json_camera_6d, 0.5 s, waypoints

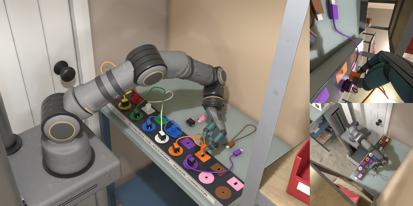R 150 129 1238, -57 82 3, 64 47 -61, 2, tips 13 29 104, 13 49 105, 6 37 56. Base. Camera 1838, 1 -76 -65
{"arm": {"position": [0.150, 0.129, 1.238], "rotation": [0.511, 0.330, 0.794, 0.640, 0.470, -0.608], "gripper": 0.002, "thumb": [0.013, 0.029, 0.104], "index": [0.013, 0.049, 0.105], "middle": [0.006, 0.037, 0.056]}, "base": [0.000, 0.000, 0.000]}

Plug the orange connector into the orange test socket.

{"arm": {"position": [0.150, 0.141, 1.247], "rotation": [0.491, 0.317, 0.812, 0.648, 0.490, -0.583], "gripper": 0.000, "thumb": [0.014, 0.032, 0.103], "index": [0.014, 0.045, 0.104], "middle": [0.006, 0.037, 0.056]}, "base": [0.000, 0.000, 0.000]}
